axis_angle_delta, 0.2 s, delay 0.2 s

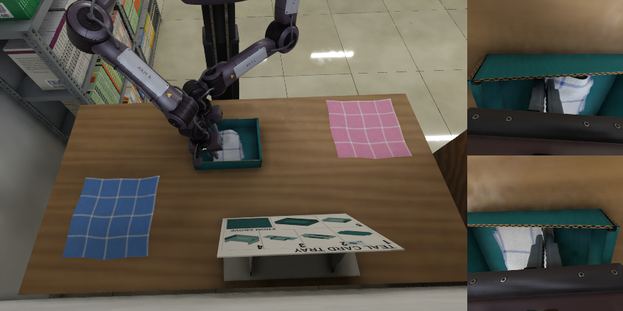R 471 -60 34, -2 24 -97, -5 -97 -24, 3. L 367 -54 33, 15 23 -96, 5 97 24, 3. Base. Camera 921 -5 871, -47 2 -88, 8 100 -2

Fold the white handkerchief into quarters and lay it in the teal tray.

right position: 0.0 -0.2 0.1; gripper: 1.2
left position: 0.0 -0.2 0.1; rotation: 1.00 -0.04 -0.01 0.5; gripper: 1.3
base: 0.0 0.0 0.0
